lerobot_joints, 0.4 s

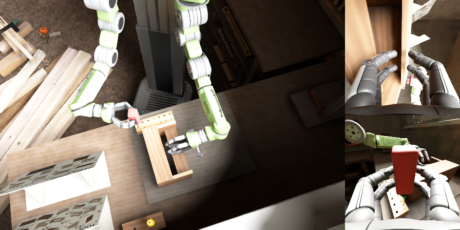R joints 4 -7 45 61 128 -128 53, 475 18 1037, -11 98 -16, 99 11 0, 35, tips 18 -22 144, 18 29 147, -18 29 147, -18 -22 144. L joints 33 -11 70 22 111 -108 115, 567 219 974, 51 -83 -24, 12 -21 97, 23, tips 19 19 147, 18 -20 146, -18 -19 146, -18 19 147. Torso joints 756. Base. Camera 888 334 2208, -37 -11 -92, -24 97 -2
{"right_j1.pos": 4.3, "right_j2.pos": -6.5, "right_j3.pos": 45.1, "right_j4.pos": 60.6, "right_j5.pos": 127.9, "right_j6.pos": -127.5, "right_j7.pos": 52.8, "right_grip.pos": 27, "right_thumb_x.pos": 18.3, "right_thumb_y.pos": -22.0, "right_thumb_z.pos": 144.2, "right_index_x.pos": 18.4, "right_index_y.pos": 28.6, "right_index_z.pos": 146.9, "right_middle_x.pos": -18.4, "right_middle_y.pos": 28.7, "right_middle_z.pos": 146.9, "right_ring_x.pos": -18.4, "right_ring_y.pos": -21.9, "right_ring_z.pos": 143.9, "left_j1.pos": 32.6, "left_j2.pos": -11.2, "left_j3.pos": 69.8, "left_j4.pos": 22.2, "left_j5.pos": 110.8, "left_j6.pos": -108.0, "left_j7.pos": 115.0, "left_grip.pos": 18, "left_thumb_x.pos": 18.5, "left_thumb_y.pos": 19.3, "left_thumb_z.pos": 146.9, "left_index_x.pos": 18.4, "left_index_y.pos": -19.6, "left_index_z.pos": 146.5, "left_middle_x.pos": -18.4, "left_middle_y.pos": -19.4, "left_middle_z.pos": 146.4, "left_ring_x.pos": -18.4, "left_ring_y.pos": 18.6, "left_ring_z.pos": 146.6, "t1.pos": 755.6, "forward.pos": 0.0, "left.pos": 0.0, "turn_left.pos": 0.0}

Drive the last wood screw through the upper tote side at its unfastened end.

{"right_j1.pos": 4.4, "right_j2.pos": -5.8, "right_j3.pos": 43.9, "right_j4.pos": 59.6, "right_j5.pos": 127.4, "right_j6.pos": -127.2, "right_j7.pos": 51.0, "right_grip.pos": 16, "right_thumb_x.pos": 18.2, "right_thumb_y.pos": 14.7, "right_thumb_z.pos": 124.0, "right_index_x.pos": 18.4, "right_index_y.pos": -26.5, "right_index_z.pos": 111.0, "right_middle_x.pos": -18.4, "right_middle_y.pos": -26.3, "right_middle_z.pos": 111.8, "right_ring_x.pos": -18.4, "right_ring_y.pos": 26.1, "right_ring_z.pos": 112.9, "left_j1.pos": 32.6, "left_j2.pos": -11.0, "left_j3.pos": 69.6, "left_j4.pos": 22.1, "left_j5.pos": 110.8, "left_j6.pos": -108.0, "left_j7.pos": 114.9, "left_grip.pos": 18, "left_thumb_x.pos": 18.5, "left_thumb_y.pos": 19.5, "left_thumb_z.pos": 146.9, "left_index_x.pos": 18.4, "left_index_y.pos": -19.8, "left_index_z.pos": 146.8, "left_middle_x.pos": -18.4, "left_middle_y.pos": -19.7, "left_middle_z.pos": 146.7, "left_ring_x.pos": -18.4, "left_ring_y.pos": 18.7, "left_ring_z.pos": 146.6, "t1.pos": 755.6, "forward.pos": 0.0, "left.pos": 0.0, "turn_left.pos": 0.0}
